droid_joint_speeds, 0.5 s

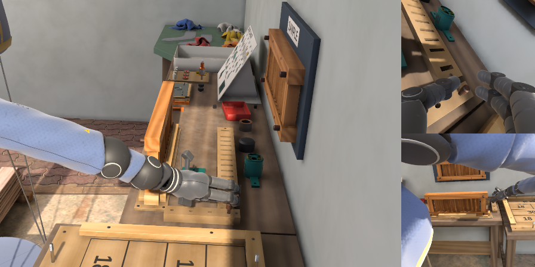R joints 56 62 -84 84 -8 7 128, 945 -426 55, 71 50 -50, 70 -54 47, 27, tips 0 -25 177, 15 24 178, -15 24 178. Torso joints 823. Base. Camera 910 -1468 698, -3 91 -41, 100 5 4

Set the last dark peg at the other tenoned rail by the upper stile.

[-0.01, -0.03, 0.00, -0.04, 0.01, 0.01, -0.01, 0.82, 0.000, 0.000, 0.000, 0.000, 0.000, 0.000, 0.000, 0.000, 0.000, 0.000, 0.000, 0.000, 0.002]
